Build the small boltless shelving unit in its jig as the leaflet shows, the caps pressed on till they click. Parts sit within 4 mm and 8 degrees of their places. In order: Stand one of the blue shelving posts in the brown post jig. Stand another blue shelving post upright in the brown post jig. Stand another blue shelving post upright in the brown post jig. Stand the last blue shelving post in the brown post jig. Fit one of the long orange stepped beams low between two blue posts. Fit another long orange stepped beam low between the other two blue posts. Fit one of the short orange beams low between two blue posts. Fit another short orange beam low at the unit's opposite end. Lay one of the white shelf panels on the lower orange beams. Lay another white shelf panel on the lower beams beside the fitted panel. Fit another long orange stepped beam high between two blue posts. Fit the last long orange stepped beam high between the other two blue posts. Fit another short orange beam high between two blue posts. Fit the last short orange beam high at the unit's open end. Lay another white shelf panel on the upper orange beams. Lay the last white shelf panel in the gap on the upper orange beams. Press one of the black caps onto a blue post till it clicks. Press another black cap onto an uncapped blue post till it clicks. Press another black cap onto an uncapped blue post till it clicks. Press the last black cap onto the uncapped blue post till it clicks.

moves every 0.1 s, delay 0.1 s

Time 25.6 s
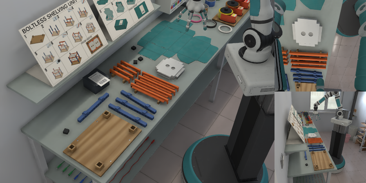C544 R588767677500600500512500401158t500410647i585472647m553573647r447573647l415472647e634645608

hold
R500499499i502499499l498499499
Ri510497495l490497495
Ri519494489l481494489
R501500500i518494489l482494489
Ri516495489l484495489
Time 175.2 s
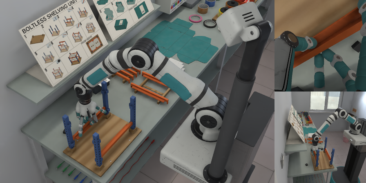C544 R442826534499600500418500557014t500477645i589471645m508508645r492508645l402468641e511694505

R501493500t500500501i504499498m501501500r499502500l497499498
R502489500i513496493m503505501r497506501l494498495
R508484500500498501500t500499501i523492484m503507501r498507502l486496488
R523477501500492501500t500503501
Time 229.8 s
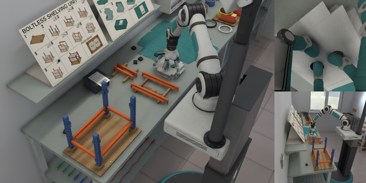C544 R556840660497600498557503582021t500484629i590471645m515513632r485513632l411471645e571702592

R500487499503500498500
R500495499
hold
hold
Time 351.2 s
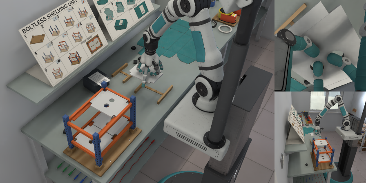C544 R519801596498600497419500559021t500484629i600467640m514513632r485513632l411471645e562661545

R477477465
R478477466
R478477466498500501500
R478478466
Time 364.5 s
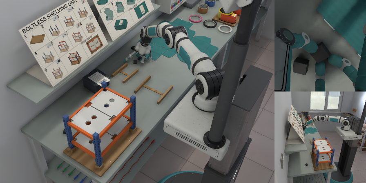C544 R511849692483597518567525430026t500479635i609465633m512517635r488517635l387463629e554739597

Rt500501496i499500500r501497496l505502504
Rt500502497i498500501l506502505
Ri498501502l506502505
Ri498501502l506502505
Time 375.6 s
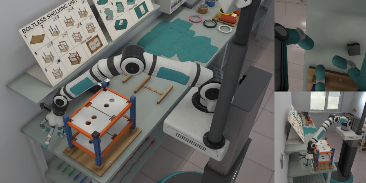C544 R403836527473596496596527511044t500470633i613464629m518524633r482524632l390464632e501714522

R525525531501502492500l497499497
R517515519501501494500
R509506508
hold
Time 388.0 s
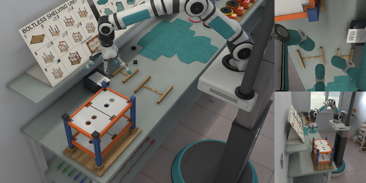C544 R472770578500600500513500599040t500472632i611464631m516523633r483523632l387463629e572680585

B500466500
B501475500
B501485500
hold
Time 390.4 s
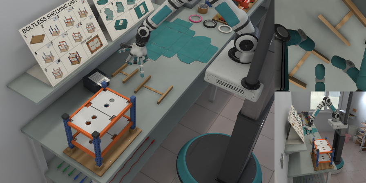C544 R502813636475597503576517562040t500472632i613463629m516523633r483523632l387463629e584678615

R510535553493522506500
R510535553493521506500
R509535552493521506500
R508535551492521506500
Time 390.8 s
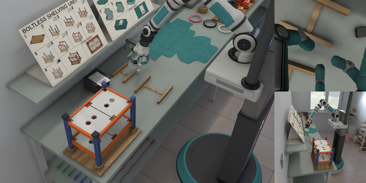C544 R505831662467594502591531529040t500472632i613463629m516523633r483523632l387463629e579691634

R508533549492520506500
R507526540493516505500
R505518528495511503500
R503509514498506502500
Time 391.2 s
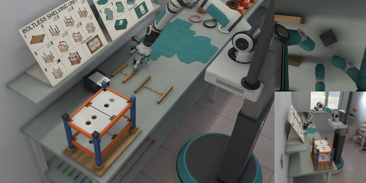C544 R507844681461592501592539500040t500472632i613463629m516523633r483523632l387463629e579703646

R501502505
hold
hold
R501499499
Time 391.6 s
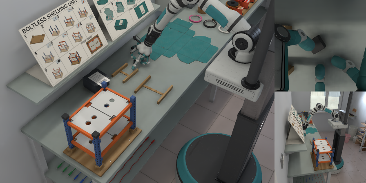C544 R508846683460592502592540496040t500472632i613463629m516523633r483523632l387463629e579704647

hold
R498500499500499498500
R493502499499497495500
R490504499499496493500
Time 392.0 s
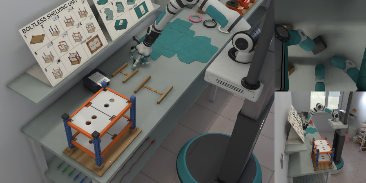C544 R506847682463593500593537498040t500472632i613463629m516523633r483523632l387463629e578706647

R491506500500498492500
R494504501500499492500
R498503500500500493500
R501501501501500495500
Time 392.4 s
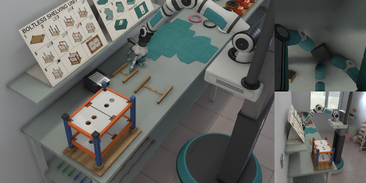C544 R503849683474597499597526500040t500472632i613463629m516523633r483523632l387463629e575711645

hold
R501499500500500500500
hold
Rt500502500m499498500r501499500
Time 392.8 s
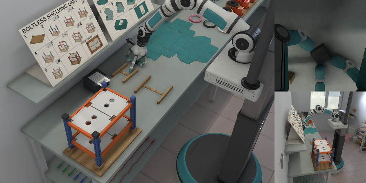C544 R503849683476597500597524500040t500472632i613463629m516523633r483523632l387463629e574711645

Rt500506500m497495500r504496500
Rt500509500m495492500r506493500
Rt500511500m493491500r507491500
Rt500510500m493491500r507490500
Rt500500498i499500501m499499497r501499498
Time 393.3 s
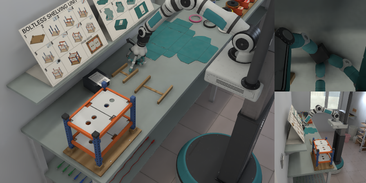C544 R503849683476597500597524500028t500479633i613463629m513518634r487518633l387463629e574711645

Rt500502495i497501502m498497494r502497495l502501502
Rt500504493i494502506m497495493r503496493l506502505
Rt500504497i494502505m498497497r502497497l507503506
Rt500503498i494502505m498498499r502499498l506502505
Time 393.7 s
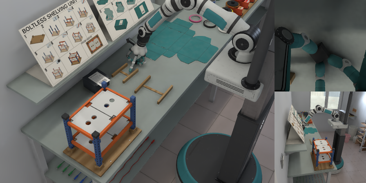C544 R503849683476597500597524500027t500479632i609464632m513517632r487517632l391464633e574711645

Ri494502505l506502505
Ri494502505l506502505
R501499500500500501500i494502504l506502504
R502497500500500503500
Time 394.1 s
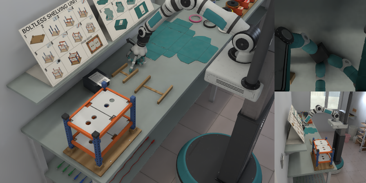C544 R503849683476597500597524501026t500479632i603466638m513517632r488518631l398467638e574711645

R502496500500500505500
R502495500500500507500i496502503m498497498r500498500l504501502
R503494500500500508500i494502503l505502503
R505493500500500508500
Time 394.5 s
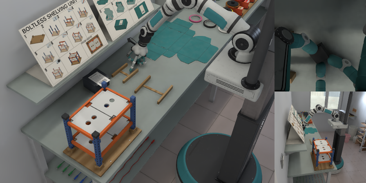C544 R503848682468595500595532501026t500479632i598468641m512517632r488518631l403468641e576708646

R506494501500500507500i498501501l505501502
R504496501i497501501
Rm499496498r500498499l503501501
hold
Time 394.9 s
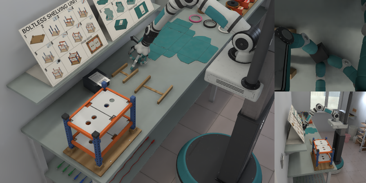C544 R504846683461592500592539501026t500479632i592470643m512517632r488517632l408470644e578706647

hold
R498489485500497500500
R494479468500494500500
R491472454502491499500
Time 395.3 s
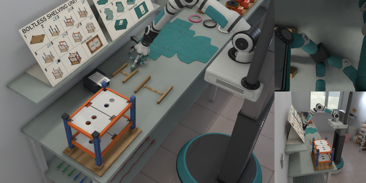C544 R504845681461592499592539502026t500479632i591471644m512517632r488517632l409471644e578705646

R491471446502489498500
R491469443502488498500
R492470443503488498500t500504498m499496498r499497499l501500501
R493470443503488499500i499500501
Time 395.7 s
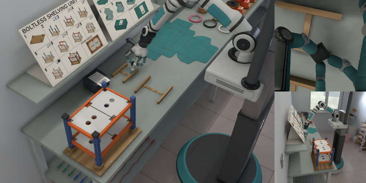C544 R499831655464593496591536519026t500479632i591471644m512517632r488517632l409471644e578690629

R493471443502488499500t500503498r499498500
R492470443502488498500t500504498
R491470444502487498500
R489468445501487498500
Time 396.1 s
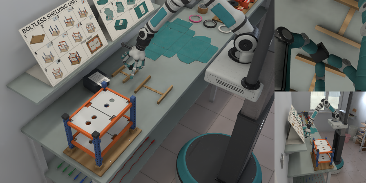C544 R496819631467594494587533537026t500479632i590471645m513516632r487517632l410471645e581681615

R488467446501488498500
R486466447500488497500
R485466447500488497500i501500500m499496498
R484465448499488497500r500497499
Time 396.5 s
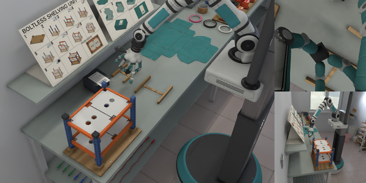C544 R490805607472595490580529553026t500479632i590471645m513516633r487517632l410471645e583676604

R483465449499488497500r500498499
R482465451499488498500t500504497
R481465454499488498500i500500499m499497498
R479466459498489498500
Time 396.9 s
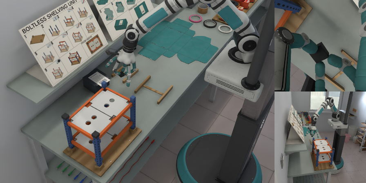C544 R483791585478596486570526566026t500479632i591471645m513516633r487517632l410471645e583676596

R476468463498490498500
R474471468498490498500
R472473472498491498500
R474482478498493498500
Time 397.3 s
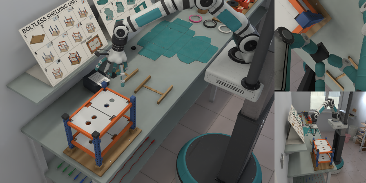C544 R472778570484597481560525576026t500479632i591471644m513516633r487517632l410471645e577683591

R479492482498494499500
R488505489499496500500i499500501
R496514496
R501511500
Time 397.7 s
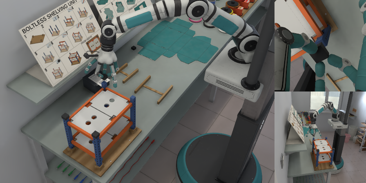C544 R464776563487597478555525580026t500479632i591471644m513516633r487517632l410471645e571691589

R502504501
hold
hold
R501499500
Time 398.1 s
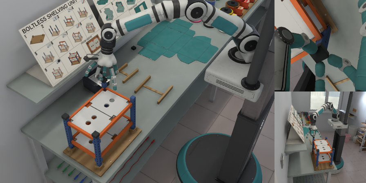C544 R464779563487597478555526580026t500479632i590471645m513516633r487517632l410471645e570692589

R501500499503499499500
R502501498505499499500
R502502498504499499500
R502502499502500500500
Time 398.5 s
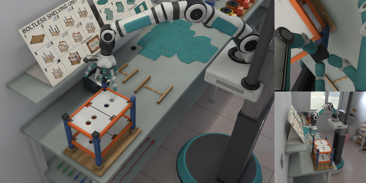C544 R464780562488598482554521581026t500479632i590471645m513516633r487517632l410471645e570693588

R502503501
R502503501
R501504501
R501505500
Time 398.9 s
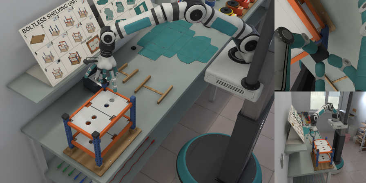C544 R464782562488598483554520581026t500479632i590471645m513516633r487517632l410471645e569694587

R502505500
R502504500
R502503500
R502503500
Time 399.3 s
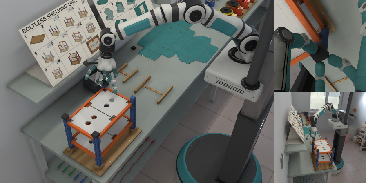C544 R463784562488598483554521581026t500479632i590471645m513516632r487517632l410471645e569694587

R502503500
Rt500505497r501497499
Rl501500500
hold
Rt500504498r501498499
R502500500t500501499m500499500r500499500l499500500
R502498500t500499500m500501500r500501500
R502497500r499501500
R502495500t500499500m501501500
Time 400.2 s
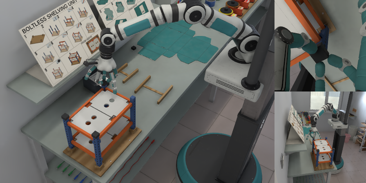C544 R463784562488598483554520581027t500478632i590471645m513517632r487517632l410471645e569695587

R502493500t500498500m501501500r499501500
R502491500t500496500m502503500r498503500
R502489500t500494500i508498496m504505500r497505500l493498496
R502487501i513496492m503505500l487496492
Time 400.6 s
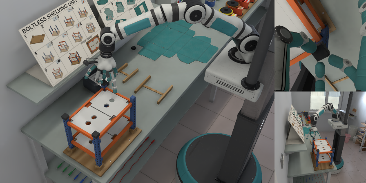C544 R464782562488598483554521581030t500476632i590471645m514518632r486519632l410471645e569694587

R502486501i516495490r498503501l483494488
R503484502501500501500t500499501i513496491l487496491
R512479510503500503500t500498501i511496492m501502501r499502501l490497492
R522473520505501504500i507498494l493498495
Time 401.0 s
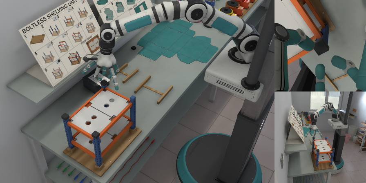C544 R464776563487598484554520582041t500471632i607465635m517523632r484523632l393465634e573689588

R529467528506501505500t500499500
R532464531508501506500i502499498l497499498
R533462532509501507500i503499497
R533462532508501506500
